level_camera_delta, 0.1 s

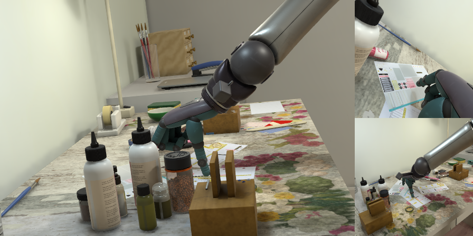R -34 271 935, -21 97 7, -93 -22 28, 72, tips 15 -12 123, 15 106 124, 6 43 74, -10 40 66, -22 39 59. Camera 300, -2 19 98, 99 12 0

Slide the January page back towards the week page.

R507483528500500500499t500500500i500500500m500500500r500500500l500500500
